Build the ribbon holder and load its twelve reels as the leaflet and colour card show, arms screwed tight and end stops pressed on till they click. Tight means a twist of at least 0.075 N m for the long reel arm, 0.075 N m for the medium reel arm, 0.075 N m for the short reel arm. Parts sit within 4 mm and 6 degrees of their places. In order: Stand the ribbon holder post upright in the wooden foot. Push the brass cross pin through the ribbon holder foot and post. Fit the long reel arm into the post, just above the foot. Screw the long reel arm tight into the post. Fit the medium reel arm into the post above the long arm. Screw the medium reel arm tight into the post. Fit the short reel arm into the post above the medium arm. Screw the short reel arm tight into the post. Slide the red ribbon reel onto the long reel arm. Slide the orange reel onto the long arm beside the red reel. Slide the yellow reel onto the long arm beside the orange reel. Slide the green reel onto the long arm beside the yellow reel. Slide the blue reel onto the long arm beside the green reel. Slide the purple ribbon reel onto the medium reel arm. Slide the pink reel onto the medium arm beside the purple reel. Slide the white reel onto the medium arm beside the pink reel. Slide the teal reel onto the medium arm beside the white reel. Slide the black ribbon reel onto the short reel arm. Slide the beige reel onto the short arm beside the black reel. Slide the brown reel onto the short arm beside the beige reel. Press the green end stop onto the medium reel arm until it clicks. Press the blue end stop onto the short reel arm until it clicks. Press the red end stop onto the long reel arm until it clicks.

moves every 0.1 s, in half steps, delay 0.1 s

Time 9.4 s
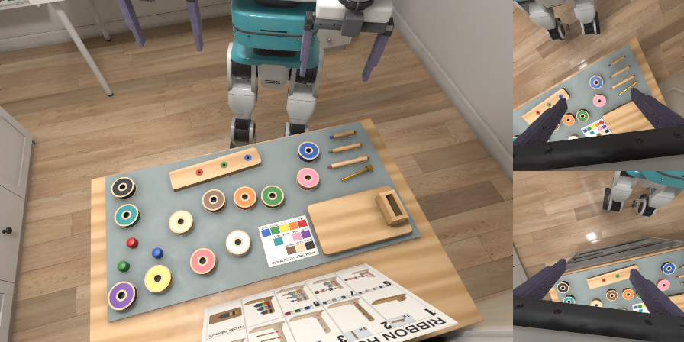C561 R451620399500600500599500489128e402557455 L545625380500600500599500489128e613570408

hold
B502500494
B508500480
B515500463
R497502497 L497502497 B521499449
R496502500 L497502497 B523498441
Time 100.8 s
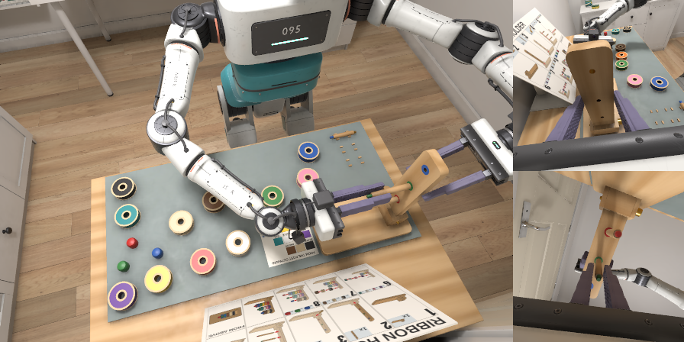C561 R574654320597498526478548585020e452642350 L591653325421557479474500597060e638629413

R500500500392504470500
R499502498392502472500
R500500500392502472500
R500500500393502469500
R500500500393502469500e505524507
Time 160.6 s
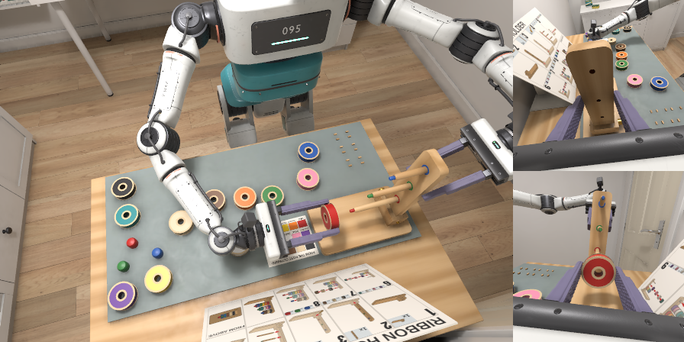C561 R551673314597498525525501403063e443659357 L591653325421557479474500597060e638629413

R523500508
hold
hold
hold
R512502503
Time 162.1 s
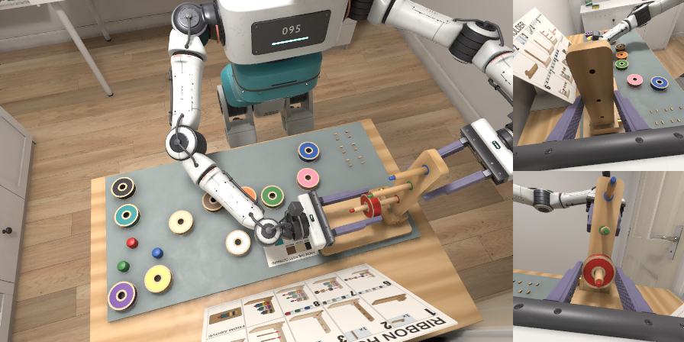C561 R578672321597499526526500403063e459661356 L591653325421557479474500597060e638629413

R552500515
R544500512
R533498510
R518498506
R507500501500500500513
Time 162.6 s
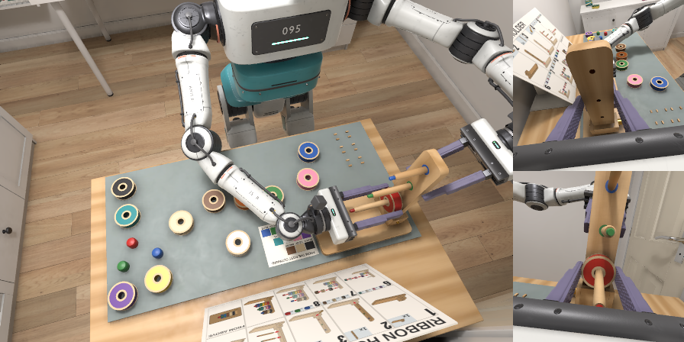C561 R587672324597499526526500403063e467661357 L591653325421557479474500597060e638629413

R504500500
hold
hold
hold
hold
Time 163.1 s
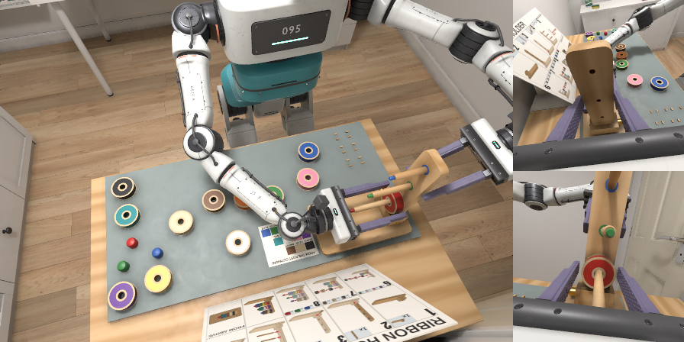C561 R587672324597499526526500403076e468661357 L591653325421557479474500597060e638629413

hold
R476502495
R449502487
R422502479501500502500e435494495
R401502477500500504500e421486493
R390504477496500511500
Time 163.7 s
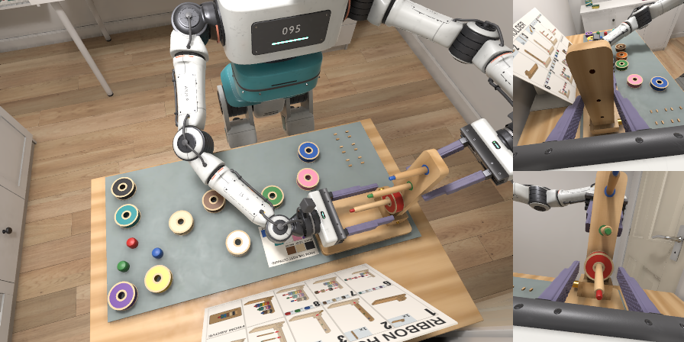C561 R574673321597500525525501403076e454660356 L591653325421557479474500597060e638629413

R389510484493498520500
R394514497490498537500
R404518509486498549500
R419520515485498556500
R432520520486498558500
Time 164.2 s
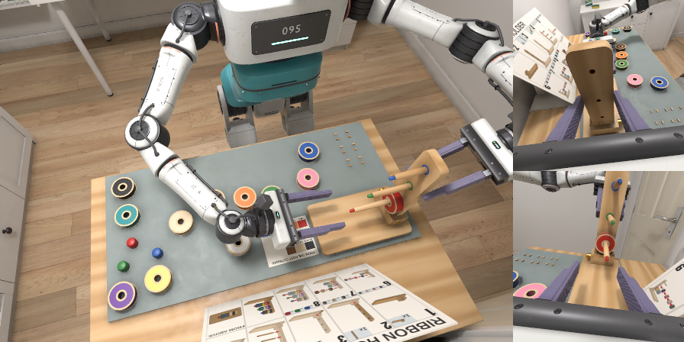C561 R546676320592532524525500403076e430643356 L591653325421557479474500597060e638629413

R437518520486498558500
R434518519484500559500e482408499
R432518520484500559500e493406503
R432516520484498559503e505418502
R430514519486498558500e516426502
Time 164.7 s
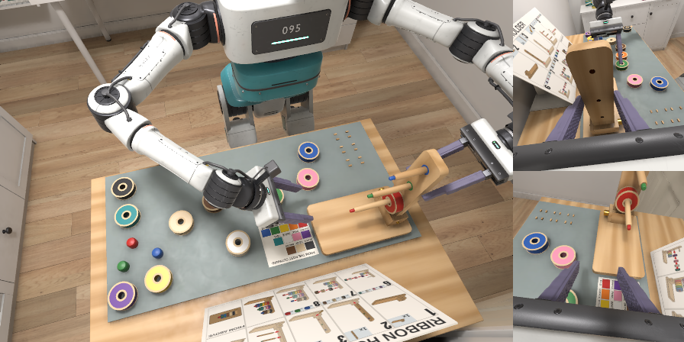C561 R528681325561578516525500403076e425619356 L591653325421557479474500597060e638629413

R430512519486500558500e526432500
R430510519484500559500
R430508519484498559500
R428506520486498558500
R430504519486500558500
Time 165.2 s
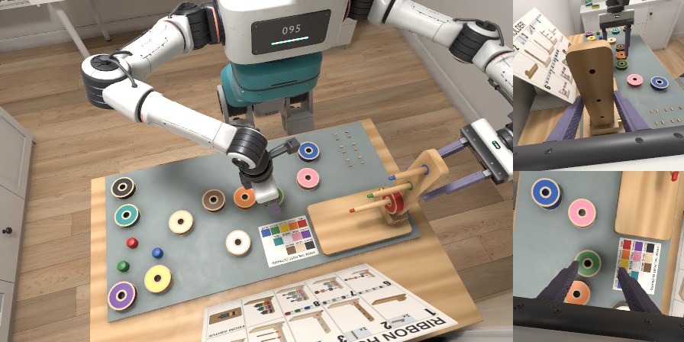C561 R509684330511599502526499403079e433603357 L591653325421557479474500597060e638629413

R436502519487500556500
R444500517488500549500e556466500
R458500514491500534500e544476501
R475500507494500522500
R488500503
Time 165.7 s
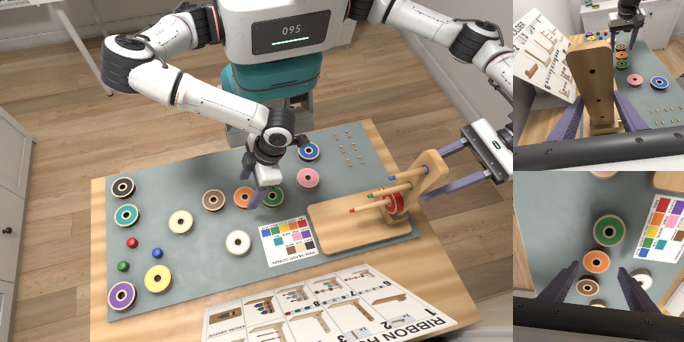C561 R494684334470595491525499403079e445596356 L591653325421557479474500597060e638629413

R496500502502500504500
hold
hold
hold
R501516502
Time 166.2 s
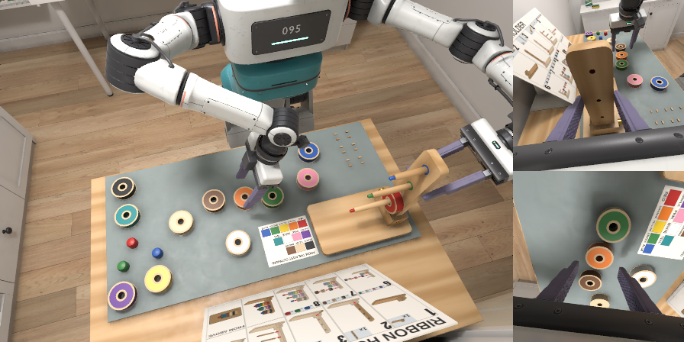C561 R493684335467594492525500403079e446596356 L591653325421557479474500597060e638629413

R501532502
R500544500
R500546500
R502538499
R502524499
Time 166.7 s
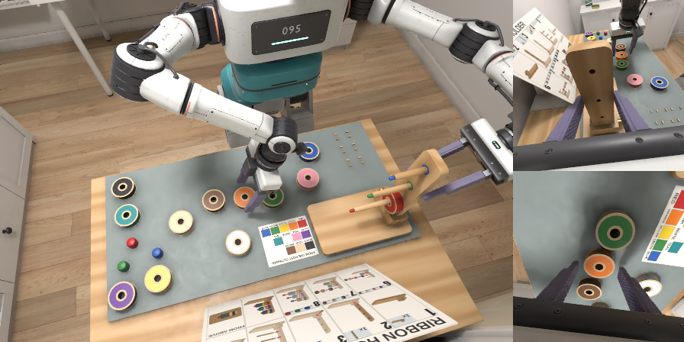C561 R493694335467594492525500403079e448601354 L591653325421557479474500597060e638629413

R500514500
R500508500499498498460
R500504500499498498460
R500502500500500500460
R500500500500500500460
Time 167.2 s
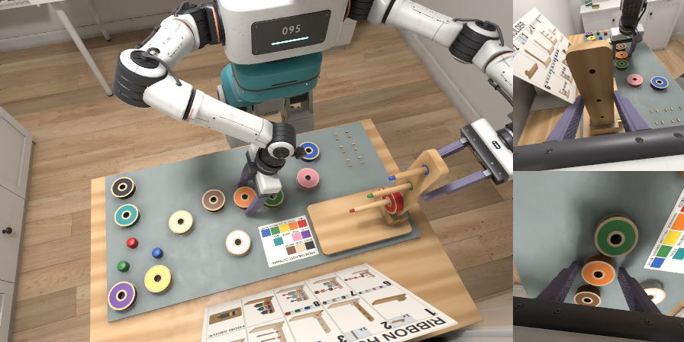C561 R493697335468594491526500403064e448602354 L591653325421557479474500597060e638629413

R500500500500500500490
R500500500500500500490
R500500500500500500490
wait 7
R500478500
R506456498501500497500
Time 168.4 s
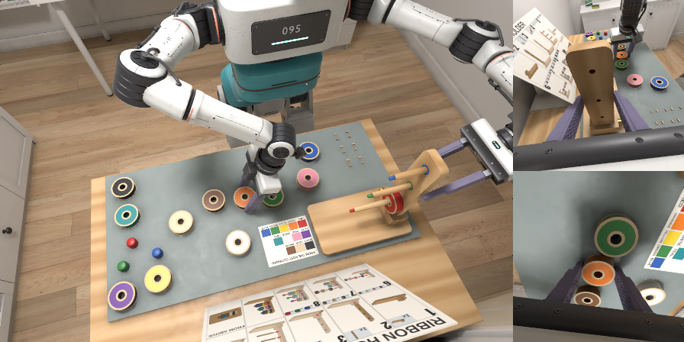C561 R493695335468594491526500403063e447601354 L591653325421557479474500597060e638629413

R527448491505500481500
R545456483511500465500e455496511
R560472477514500452500e449514507
R570484475514500446500e449532502
R572490476515500444500e452542501
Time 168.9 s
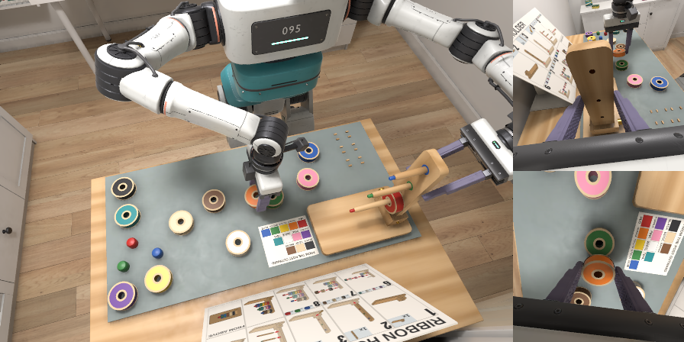C561 R506685330501600500526500403063e437603356 L591653325421557479474500597060e638629413

R572488476515500444500
R571486474515500444500
R571484474515500444500
R570482475515502444500
R570480475515502444500
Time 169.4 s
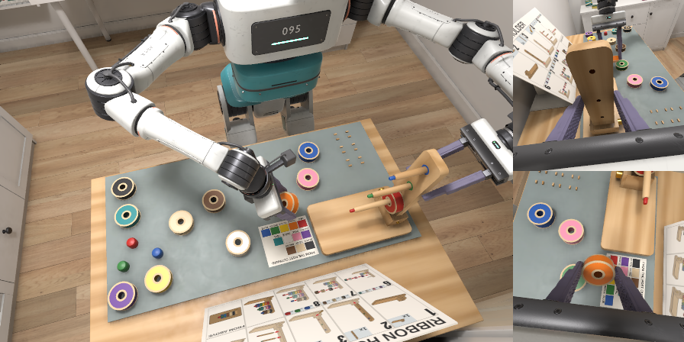C561 R527681322555582515526501403063e429617355 L591653325421557479474500597060e638629413

R569478473515500444500
R567478474515500444500
R563478473513500444500
R559478475513502449500
R556482483511502459500
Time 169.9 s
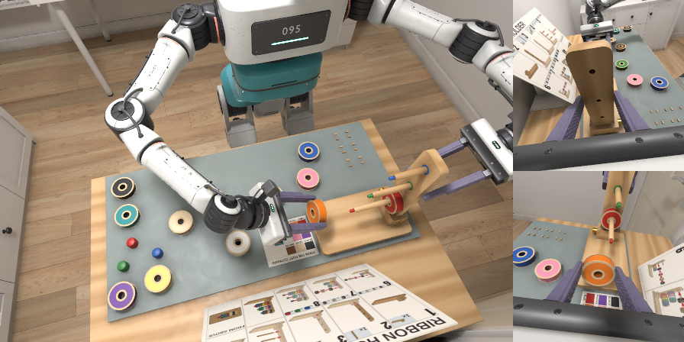C561 R544675315587543524526500404063e433638353 L591653325421557479474500597060e638629413

R550486490509502470500
R543490499506500482500e529518496
R537496506501500493500
R522498506
hold
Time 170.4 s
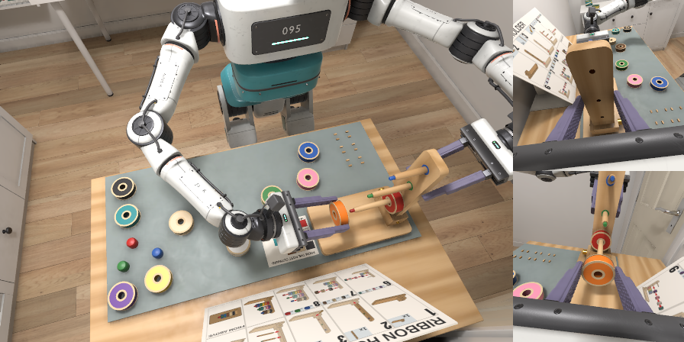C561 R553673315591532525526500404063e440643352 L591653325421557479474500597060e638629413

R500500500
hold
R503502501
R512502503
R525500507
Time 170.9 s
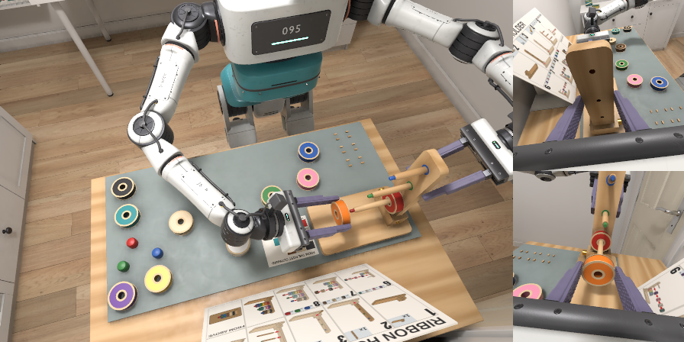C561 R554673315591533525526500404063e441643352 L591653325421557479474500597060e638629413

R529500507500502500500
R532500508
R534500509
R541500511
R549498514
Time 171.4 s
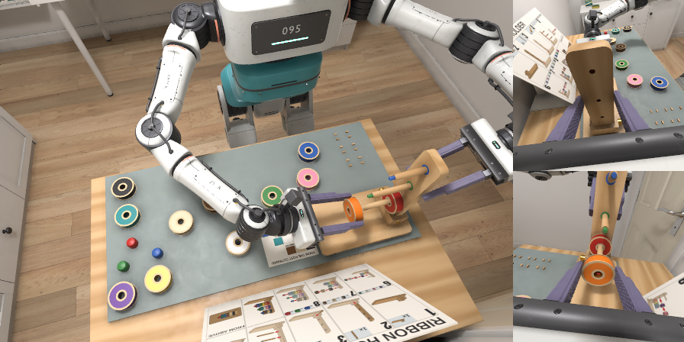C561 R564673318591532524526500403063e446644351 L591653325421557479474500597060e638629413

R554498514
R556498513
R555498516
R545498513
R532500508
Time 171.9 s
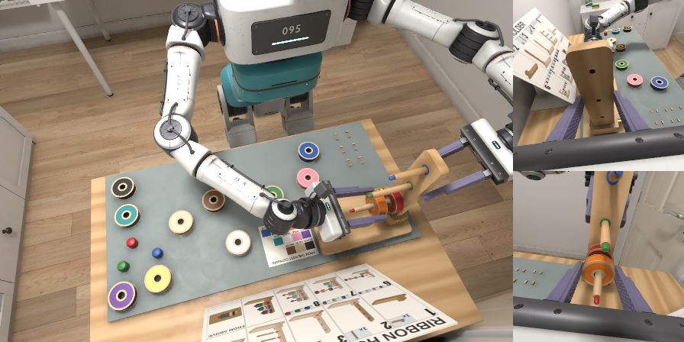C561 R578673322591533524526500403063e457644350 L591653325421557479474500597060e638629413

R519500505
R510500502500500500513
hold
R503498501
hold
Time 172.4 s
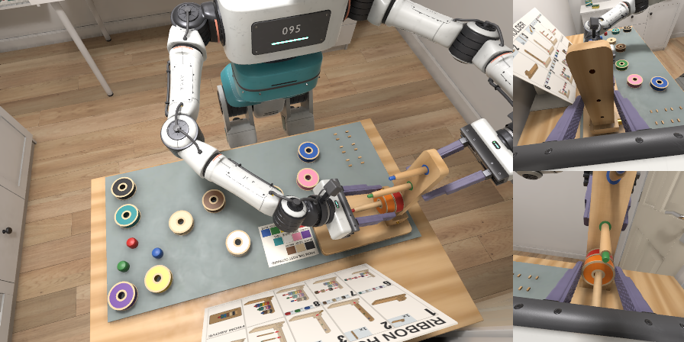C561 R581673322591533524526500403073e459644350 L591653325421557479474500597060e638629413

hold
hold
hold
hold
R478502494
R453502487
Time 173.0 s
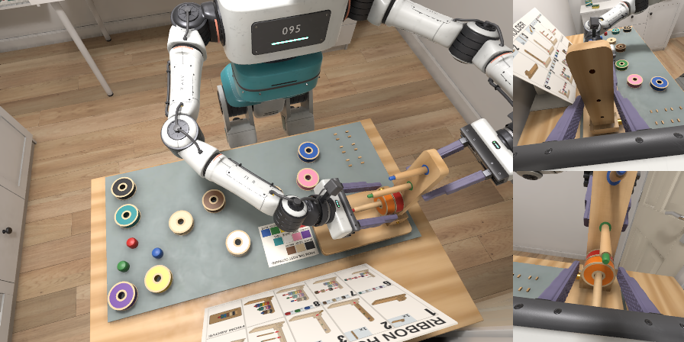C561 R580673322591533524526500403076e458644350 L591654325421557479474500597060e638629413

R426502479498498501500
R408502474496496502500e441490504
R397506472492492506500
R393508474487488510500
R390510471483484516500
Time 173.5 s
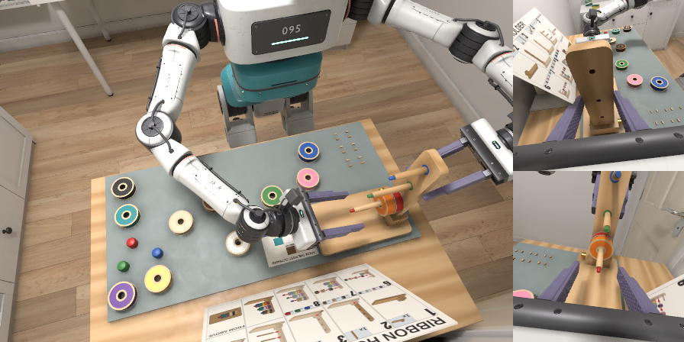C561 R555674316589538526530495405076e443641351 L591653325421557479474500597060e638629413

R384512467478478520500
R379514467472474525500
R377516468467470529500
R377516466465468530500
R376518464463468531503e498452496
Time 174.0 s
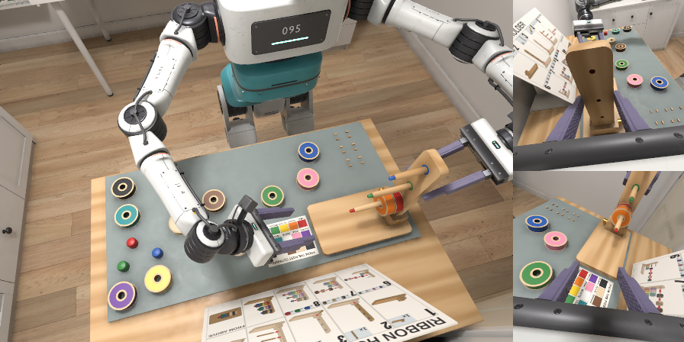C561 R522678307570564532555481419076e439632351 L591653325421557479474500597060e638629413

R373518463464468533500
R372514461462468534500
R374514460462468534500
R375514458464468533500
R375514456464468533500
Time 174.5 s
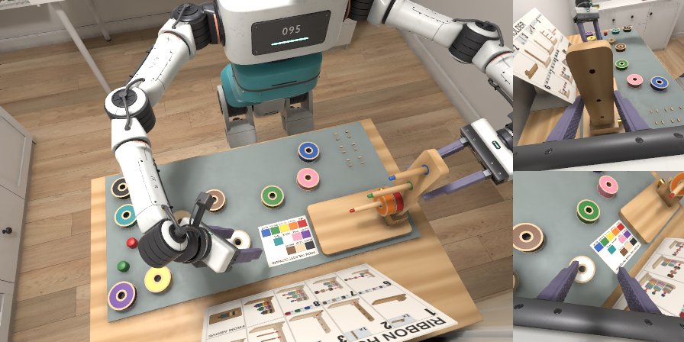C561 R484682295536591519584478450079e435623352 L591653325421557479474500597060e638629413

R375512456463468531500
R375510456463468531500
R376508455463468531500
R382508457465470530500e445484530
R392506461468474527500
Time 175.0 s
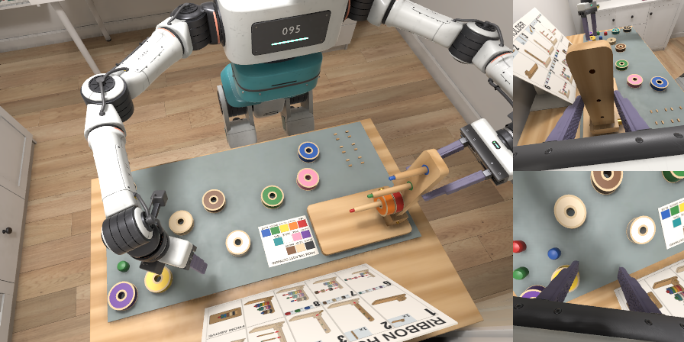C561 R454684285509600495597491480079e422618358 L591653325421557479474500597060e638629413

R420504471476480521500
R450502480484488513500
R476500489492494508500
R492500497497498503500
hold
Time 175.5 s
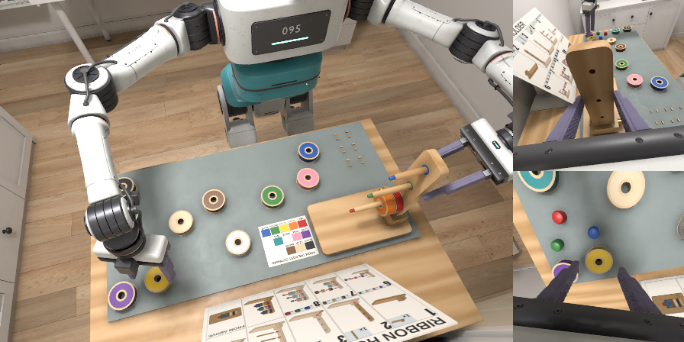C561 R441685280498598482600500492079e416618362 L591653325421557479474500597060e638629413

hold
R500514500
R500530500
R500544500
R500548500
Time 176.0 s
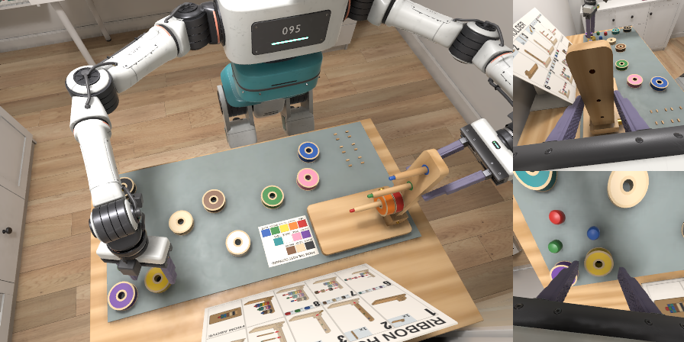C561 R441691280498598483600500491079e415620362 L591653325421557479474500597060e638629413

R500538500
R500524500
R500512500
R500506500500500500460
R502504499500500500460
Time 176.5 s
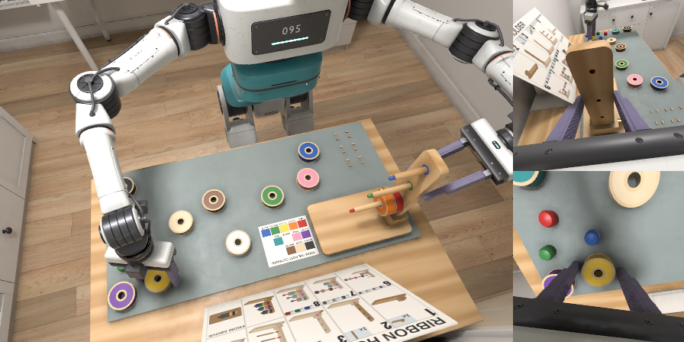C561 R441697280498598483600500491079e416623362 L591653325421557479474500597060e638629413

R502502499500500500460
R500502500
R498500501500500500460
R500500500500500500490
R500500500500500500490
R500500500500500500490
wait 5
R503480501
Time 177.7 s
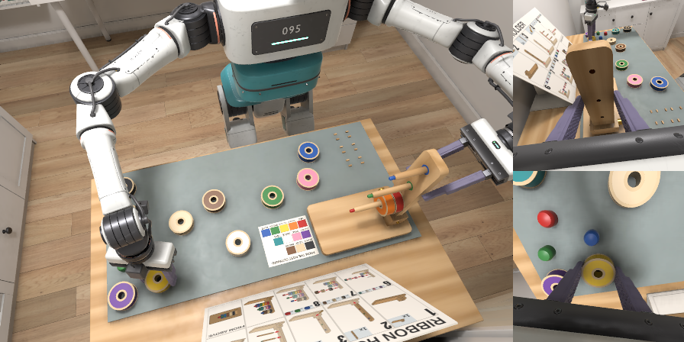C561 R441697280498598483600500491061e416623361 L591653325421557479474500597060e638629413

R510458502503502497500
R539448516514510487500
R575454529525520478500
R601470537536526472500
R617484544542528467500
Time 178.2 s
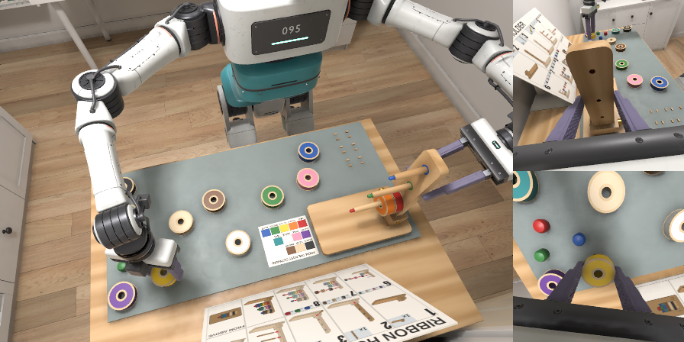C561 R452687284509599495597490480061e423620357 L591653325421557479474500597060e638629413

R624490545543530464500
R624488545542532465500
R623486543542532465500
R624484541543530464500e542526486
R624484541543530464500e535526490
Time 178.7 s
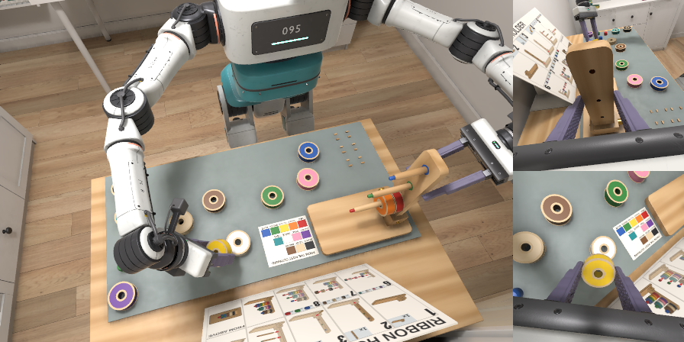C561 R486683296544586526580475446061e439626351 L591653325421557479474500597060e638629413

R623482539542530465500e513536501
R622482537541532463500e496546502
R622478535543532462500
R619478534543532462500
R618478532541532463500
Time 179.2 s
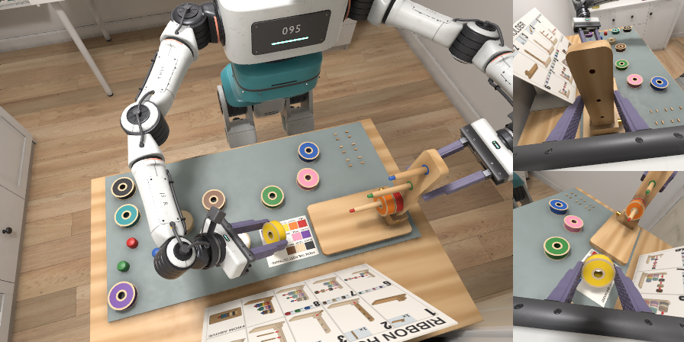C561 R520678306577552536552481417061e440638352 L591653325421557479474500597060e638629413

R612478528540530466500
R604480525537528469500
R586486522527522476500
R566490517515514485500
R550496511508508492500e511510500
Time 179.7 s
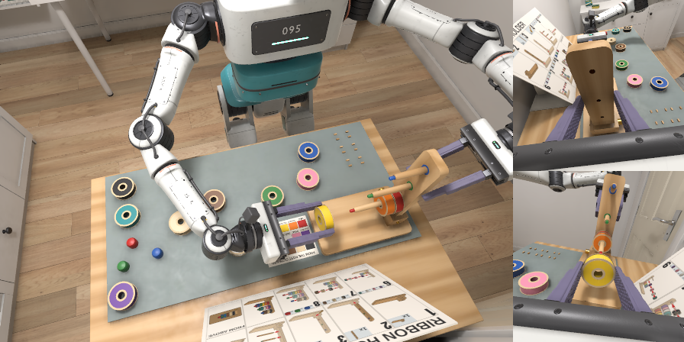C561 R547673313594519527528499404061e439651355 L591653325421557479474500597060e638629413

R539500509
R519500505
hold
R500500500
hold
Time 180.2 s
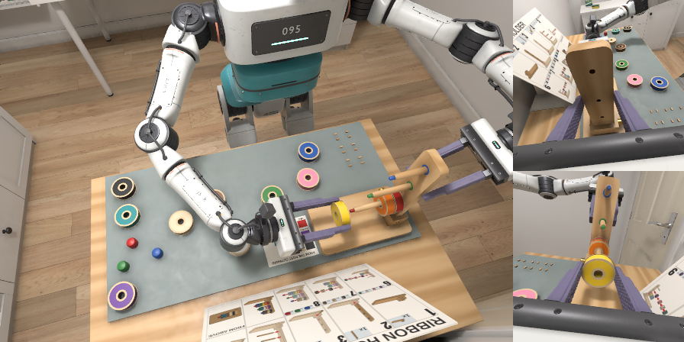C561 R554673315595516525526500403061e441651354 L591653325421557479474500597060e638629413

R503500501
R513500505499500498500
R525500509
R530500509
R530500509
R535500511
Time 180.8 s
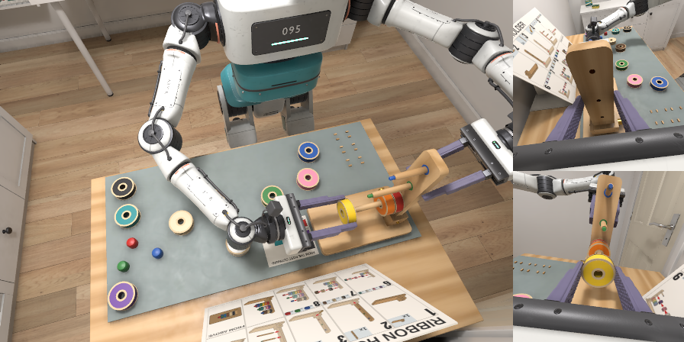C561 R559673316596515525526500403061e445652354 L591653325421557479474500597060e638629413

R542500512
R551498513
R554498514
R547498513
R534500509
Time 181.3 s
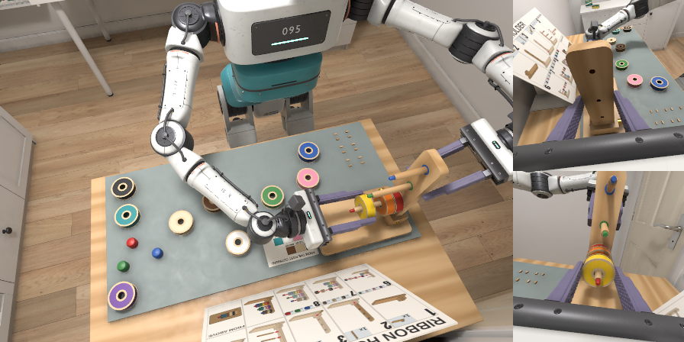C561 R572673320595515526526500403061e453652353 L591653325421557479474500597060e638629413

R519500505
R508500503502500499515
R503500501
hold
R502498499
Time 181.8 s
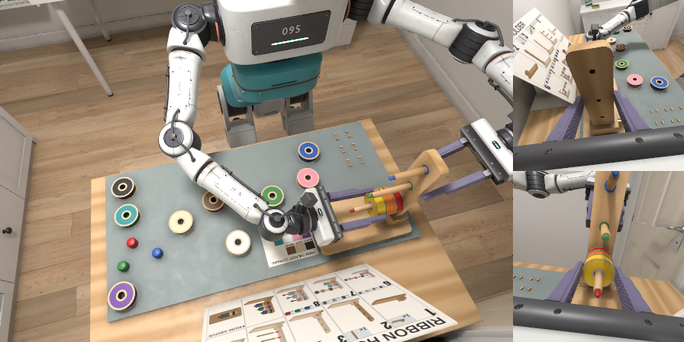C561 R576673321596515525526501403076e455653353 L591653325421557479474500597060e638629413

hold
R500500500
hold
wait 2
R478500494
R453502487498500501500
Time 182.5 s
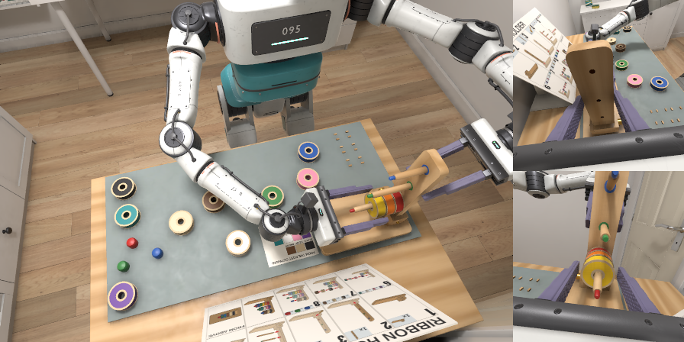C561 R574672321596515525526501403076e454653353 L591653325421557479474500597060e638629413

R425504482498500505500
R409506485494498511500e435470500
R407512492489498526500e426448501
R417516505484500539500e430430499
R435520517480500550500
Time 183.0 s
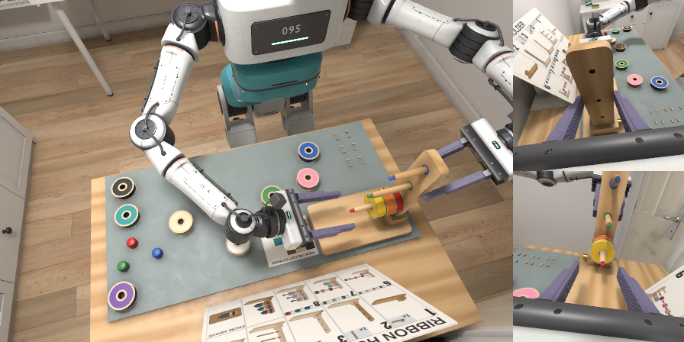C561 R552675318591534523526497403076e436643353 L591653325421557479474500597060e638629413

R450520521479498553500
R455520521480498554500
R453520522480498554500
R453516522478496555500
R453516522480496554500
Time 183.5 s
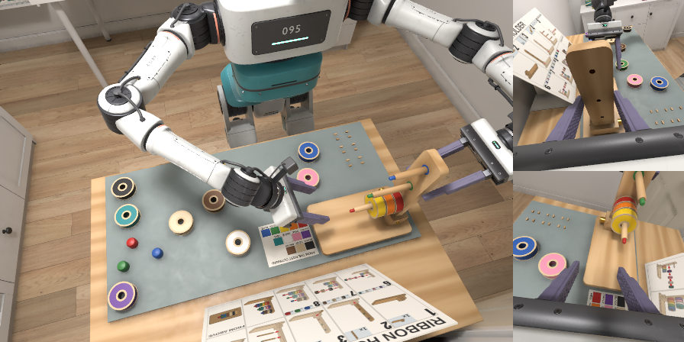C561 R539680324562577513530492405076e433618353 L591653325421557479474500597060e638629413

R450514521482496555500
R449512522482496555503e548422506
R449510522482496555500
R449508522482496555500
R449508522482496555500
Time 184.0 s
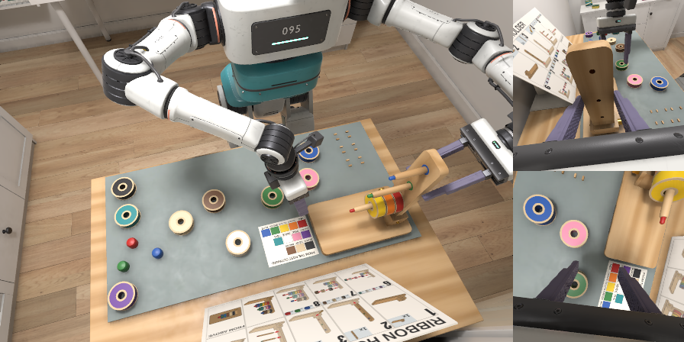C561 R523684331510599497538493408079e445599355 L591653325421557479474500597060e638629413

R450506521484496555500
R454504520487496551500
R460502517488496544500
R471500513492498532500e552482510
R482500508495498519500e536488508
